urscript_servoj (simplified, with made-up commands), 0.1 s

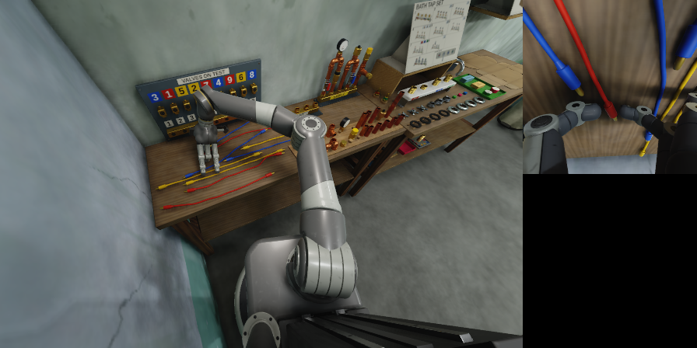R joints 14 85 91 78 -101 98 -162, 612 354 5, -14 27 -95, -96 -27 6, 27, tips 0 -26 157, 30 125 156, 0 24 160, -30 124 157. Torso joints 634. Base. Camera 10 148 691, 56 -6 -83, -11 -99 0
servoj([0.2473, 1.4862, 1.5856, 1.3624, -1.7646, 1.7070, -2.8289])
rq_move(211)
set_thumb([0.000, -0.026, 0.157])
set_index([0.030, 0.125, 0.156])
set_middle([0.000, 0.024, 0.160])
set_ring([-0.030, 0.124, 0.157])
set_torso([0.634])
set_base([0.000, 0.000, 0.0000])

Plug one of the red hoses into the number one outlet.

servoj([0.2579, 1.4976, 1.5856, 1.3802, -1.7721, 1.6897, -2.8165])
rq_move(223)
set_thumb([0.000, -0.023, 0.158])
set_index([0.030, 0.124, 0.156])
set_middle([0.000, 0.020, 0.160])
set_ring([-0.030, 0.125, 0.157])
set_base([0.000, 0.000, -0.0002])
